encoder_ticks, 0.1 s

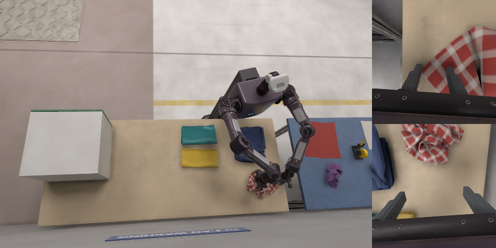R joints 111 12 -124 71 -68 28 75, 586 -102 1062, 0 0 -100, 96 -28 0, 109. L joints 80 18 -126 52 -35 5 119, 665 170 836, 33 -10 -94, -28 -96 0, 46. Torso joints 829. Base. Camera 544 -795 2686, -29 19 -94, 28 95 10
3306,2188,634,2859,1276,2367,2896,109,2958,2249,620,2643,1654,2101,3402,46,829,0,0,2048

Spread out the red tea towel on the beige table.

3307,2188,634,2858,1276,2368,2895,109,2956,2248,619,2642,1654,2101,3402,40,829,0,0,2048
